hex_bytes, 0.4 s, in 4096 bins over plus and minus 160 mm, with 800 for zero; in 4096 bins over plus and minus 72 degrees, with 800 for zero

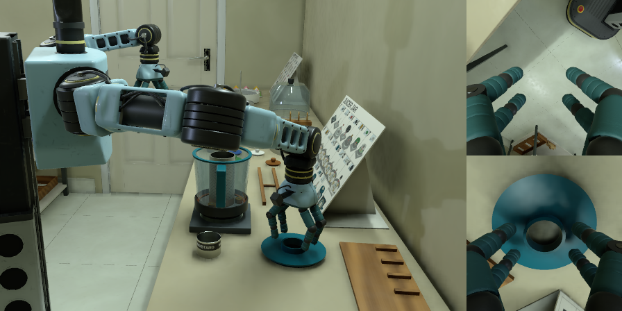R 148 479 916, 0 100 0, -76 0 65, 62, tips 19 -39 131, 19 39 131, -19 39 131, -19 -39 131. L -264 305 1485, 0 100 0, -68 0 -73, 48, tips 19 32 131, 19 -32 131, -19 -31 131, -19 31 131. Base. Camera 521, 1 31 95, 100 -2 0

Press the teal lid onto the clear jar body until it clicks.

8027FA86C800800800722800800800800800800800800800800800800800800800800800800925800800800800800800800800800800800800800800800
